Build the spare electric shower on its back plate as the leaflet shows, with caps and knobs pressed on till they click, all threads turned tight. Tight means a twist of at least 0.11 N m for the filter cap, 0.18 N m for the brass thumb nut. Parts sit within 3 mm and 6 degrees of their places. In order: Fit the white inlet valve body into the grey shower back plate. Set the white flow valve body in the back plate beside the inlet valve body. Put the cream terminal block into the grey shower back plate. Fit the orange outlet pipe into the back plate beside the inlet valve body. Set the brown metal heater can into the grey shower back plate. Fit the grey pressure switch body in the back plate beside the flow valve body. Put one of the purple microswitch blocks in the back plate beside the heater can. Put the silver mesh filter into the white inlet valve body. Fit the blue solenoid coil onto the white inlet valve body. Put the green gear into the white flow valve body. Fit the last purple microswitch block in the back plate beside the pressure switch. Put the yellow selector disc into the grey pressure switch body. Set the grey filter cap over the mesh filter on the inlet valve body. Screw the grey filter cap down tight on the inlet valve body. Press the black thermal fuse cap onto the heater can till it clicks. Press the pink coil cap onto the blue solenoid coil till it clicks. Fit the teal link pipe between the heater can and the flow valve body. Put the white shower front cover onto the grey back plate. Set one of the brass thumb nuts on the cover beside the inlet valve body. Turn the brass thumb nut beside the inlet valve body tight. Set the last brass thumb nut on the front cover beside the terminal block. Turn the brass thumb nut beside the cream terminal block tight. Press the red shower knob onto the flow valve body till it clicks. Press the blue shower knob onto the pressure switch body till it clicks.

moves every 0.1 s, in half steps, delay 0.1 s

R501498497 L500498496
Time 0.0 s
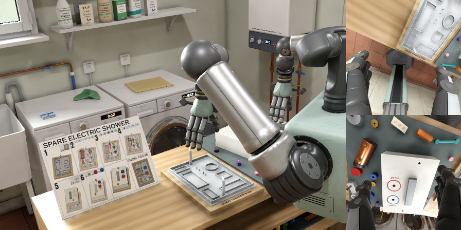C523 R607676652500600499440499420126t500425645i523574647m500574647r477574647e666586610 L517654563500600501560500580126t500576645i523426647m500426647r477426647e513566486

R501494497 L500494496
R500484496e496486501 L501486497e502488506
R500470496e496472501 L501472497e500474506
R500458496e496460501 L500460496e500462504
R500448496e496454500 L500450496e503458503
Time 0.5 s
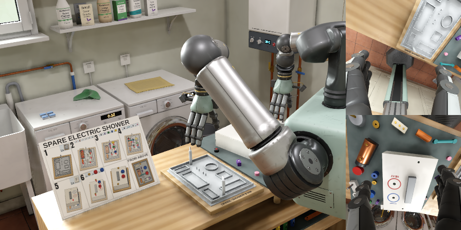C523 R607671652500600499440499420126t500425645i523574647m500574647r477574647e666583610 L517650563500600500560500580126t500576645i523426647m500426647r477426647e513563486

R501444497e496452500 L500446496e505456502
R501452497e496456501 L500452496e504458505
R501456497e496458501 L501456497e502460506
R501456497e496458501 L501456497e502460506
R500458496e496460501 L501458497e501460504
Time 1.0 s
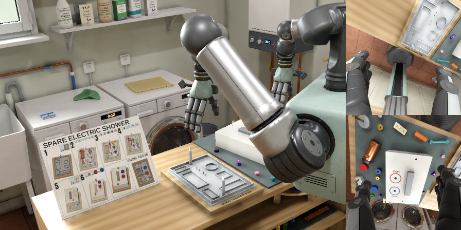C523 R607658652500600499440499420126t500425645i523574647m500574647r477574647e666571610 L517636563500600501560500580126t500576645i523426647m500426647r477426647e513551486

R500458496e497460503 L500458496e501460504
R500460496e495460504 L500460496e500462504
R500456496e494458502 L500458496e502460506
R500458496e494458502 L500460496e502462506
R501458497e496460501 L500460496e500462506
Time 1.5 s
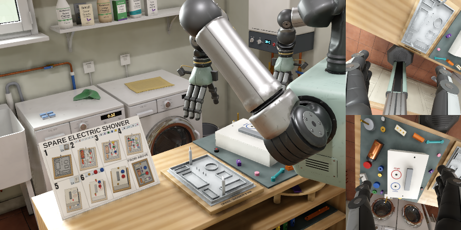C523 R607648652500600499440499420126t500425645i523574647m500574647r477574647e666559610 L517626563500600500560500580126t500576645i523426647m500426647r477426647e513540486

R501462497e495462504 L501462497e498464507
R501470497e496466506 L501470497e496466508
R500484496e496480506 L500484496e498480507
hold
L500500496
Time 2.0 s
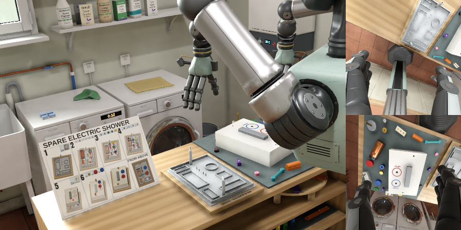C523 R607640652500600499440499420126t500425645i523574647m500574647r477574647e666550610 L517618563500600500560500580126t500576645i523426647m500426647r477426647e513531486

hold
hold
hold
B499499503
B495495510
B491489520
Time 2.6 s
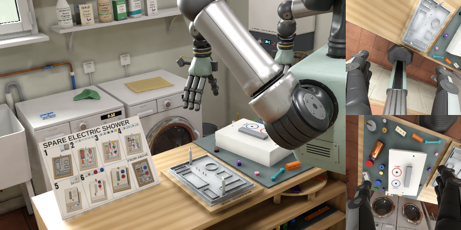C523 R607640652500600499441499420126t500425645i523574647m500574647r477574647e666551610 L517618563500600500559500580126t500576645i523426647m500426647r477426647e513531486

B486482530
B482477538
B478472547
B476468555
B473465562
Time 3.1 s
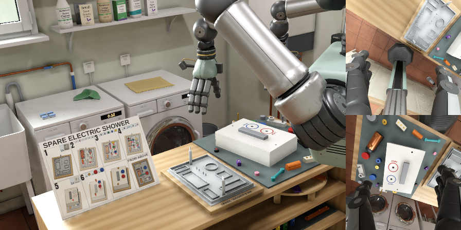C523 R600640653500600499449499414126t500425645i523574647m500574647r477574647e663551620 L520618556500600500551500586126t500576645i523426647m500426647r477426647e526531478

B470460569
B469458573
B468455578
B467454579
B466453580
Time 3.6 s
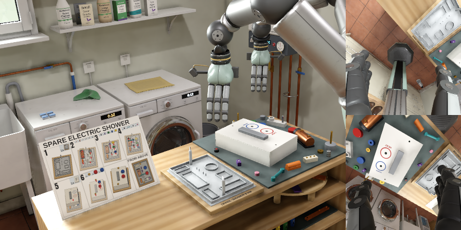C523 R580640654500600499475499403126t500425645i523574647m500574647r477574647e651551638 L531618538500600500525500597126t500576645i523426647m500426647r477426647e556531466

B465453581
B466454579
B467455576
B469458572
B472462567
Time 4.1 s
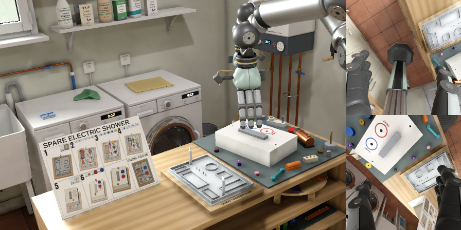C523 R562640650501600499502499400126t500425645i523574647m500574647r477574647e632550655 L546618525500600500498500600126t500576645i523426647m500426647r477426647e593531462

B474466560
R500496496 B477469553
B480474545
B484480536
B488485527
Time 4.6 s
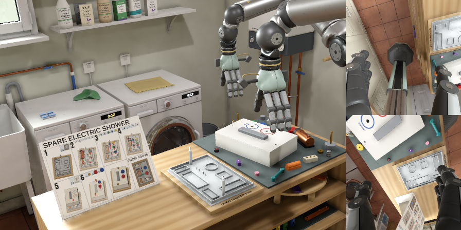C523 R547640642501600499527499404126t500425645i523574647m500574647r477574647e616550663 L562618517499600500473500596126t500576645i523426647m500426647r477426647e620531466

B492490517
B496496508
hold
hold
hold
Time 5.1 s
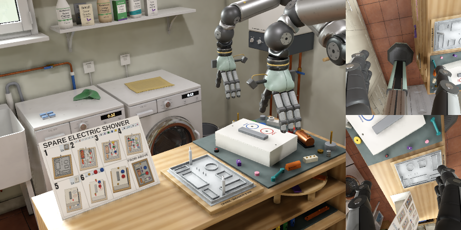C523 R544640640501600499532499405126t500425645i523574647m500574647r477574647e612550665 L566618516499600500468500595126t500576645i523426647m500426647r477426647e627531468

hold
hold
hold
hold
hold
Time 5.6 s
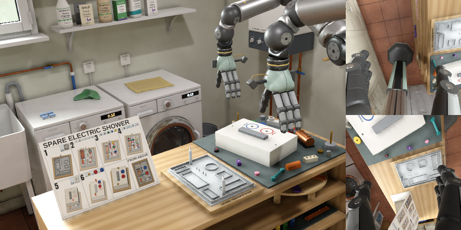C523 R544640640501600499532499405126t500425645i523574647m500574647r477574647e612550665 L566618516500600500468500595126t500576645i523426647m500426647r477426647e627531468

hold
R518498515500502500500t500503500i500497500m500497500r500497500e515496505
R535500536500506500500t500506500i500494500m500494500r500494500e536488510
R552502553500510500500t500509500i500491500m500491500r500491500e553478510
R563502566500512500500t500510500i500490500m500490500r500490500e563484515
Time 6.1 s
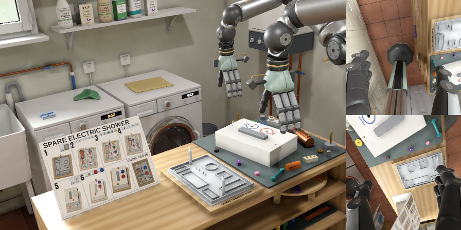C523 R546640642501600499531499405126t500426645i523572647m500572647r477572647e616549666 L566619515500600500468500595126t500576645i523426647m500426647r477426647e627531468

R568504575501514502500t500510500i500489500m500489500r500489500e570496521
R572506578500516500500t500508500i500489500m500489500r500489500e571498518
R572508580500520500500t500506499i500489499m500489499r500489499e569496513
R572508578500522500500t500506499i500489499m500489499r500489499
R572510580500522500500t500506500i500489500m500489500r500489500
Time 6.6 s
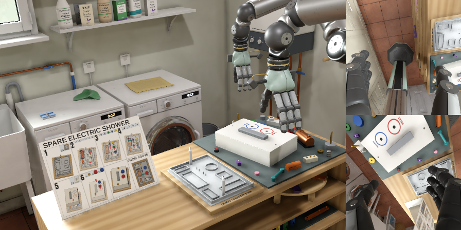C523 R564642664500600498516498401096t500440646i523554647m500554647r477554647e636547671 L566618516500600500468500595126t500576645i523426647m500426647r477426647e626531468

R576510583500524500500t500508499i500489500m500489500r500489500e560504506
R575512581500526500500t500509499i500489500m500489500r500489500e553510506
R572514578500526500500t500510500i500488500m500488500r500488500
R569516577500526500500t500510500i500488500m500488500r500488500
R570520579500528500500t500510500i500495500m500495500r500495500
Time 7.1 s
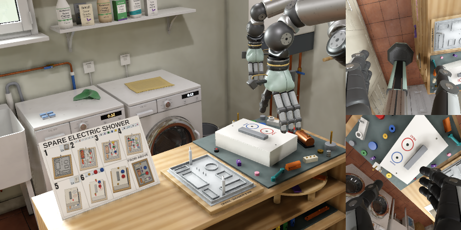C523 R583646686499600498494498400070t500450645i523538646m500538646r477538646e653547672 L566618516500600500468500595126t500576645i523426647m500426647r477426647e626531468

R570524579500528500500t500510500i500495500m500495500r500495500
R569526577502528499500t500510500i500497500m500497500r500497500
R569532577502528499500t500511500
R566540576500526500500t500505500i500497500m500497500r500497500
R563548573500524500500t500519496i500489498m500489498r500489498
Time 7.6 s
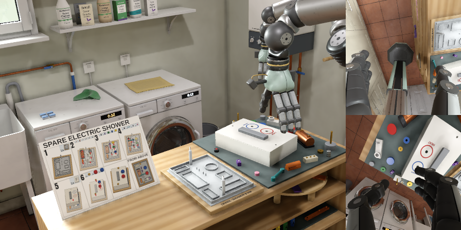C523 R601653708498600498467497406049t500463645i523530647m500530647r477530647e662550673 L566618516500600500468500595126t500576645i523426647m500426647r477426647e626531468

R559556568500524500500t500501500i500499500m500499500r500499500
R555568561500522500500t500505499i500499500m500499500r500499500e488538519
R547578551500520500500t500496501i500505501m500505501r500505501
R539588541502516499500
R529594532502512499500 L504498499
